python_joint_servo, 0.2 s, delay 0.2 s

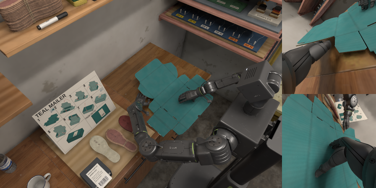R joints 17 64 -51 135 26 -48 14, 388 -162 923, 27 -9 -96, 60 79 10, 81, tips 18 -12 102, 18 90 104, 1 89 105, -11 90 102, -24 88 86. L joints 59 31 -73 70 103 -39 -50, 597 59 920, 10 -24 -97, -38 89 -26, 38, tips 45 -74 63, 22 -120 82, 4 -129 86, -15 -122 82, -32 -103 71. Torso joints 801. Base. Camera 96 683 2082, 39 -47 -79, -76 -65 1
right.servo_j([0.295, 1.112, -0.888, 2.353, 0.451, -0.843, 0.240])
right.gripper.move(0.081)
right.move_thumb(0.018, -0.012, 0.102)
right.move_index(0.018, 0.090, 0.104)
right.move_middle(0.001, 0.089, 0.105)
right.move_ring(-0.011, 0.090, 0.102)
right.move_little(-0.024, 0.088, 0.086)
left.servo_j([1.025, 0.539, -1.280, 1.227, 1.790, -0.681, -0.870])
left.gripper.move(0.038)
left.move_thumb(0.045, -0.074, 0.063)
left.move_index(0.022, -0.120, 0.082)
left.move_middle(0.004, -0.129, 0.086)
left.move_ring(-0.015, -0.122, 0.082)
left.move_little(-0.032, -0.103, 0.071)
torso.move(0.801)
base.move(0.000, 0.000, 0.000)

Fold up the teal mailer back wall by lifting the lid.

right.servo_j([0.464, 1.134, -1.016, 2.234, 0.739, -0.733, -0.228])
right.gripper.move(0.076)
right.move_thumb(0.013, -0.009, 0.104)
right.move_index(0.018, 0.089, 0.104)
right.move_middle(0.006, 0.089, 0.106)
left.servo_j([1.112, 0.633, -1.332, 1.436, 1.648, -0.689, -0.736])
left.move_thumb(0.045, -0.074, 0.062)
left.move_index(0.022, -0.121, 0.080)
left.move_ring(-0.015, -0.121, 0.082)
torso.move(0.800)
